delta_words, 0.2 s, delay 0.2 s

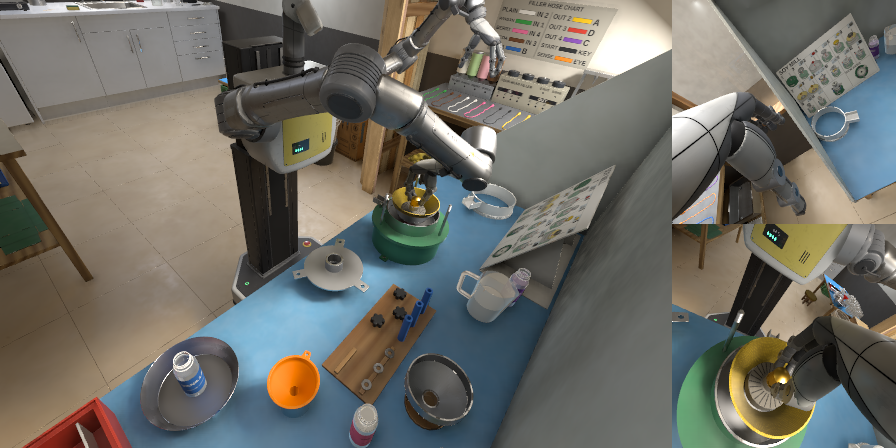R 267 514 739, -1 100 -1, -57 0 82, 17, tips 16 32 134, 26 65 135, 7 66 135, -11 46 60. L 510 267 1190, 0 100 0, -74 0 67, 104, tips 9 10 133, 25 -112 135, 7 -113 135, -11 -113 131. Base. Camera 1464, 4 65 76, 100 -7 0

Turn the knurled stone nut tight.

R right 0 cw 51 close 15t502531488i498486494m499486493r500499500 L right 0 tipaway 0 B500500500
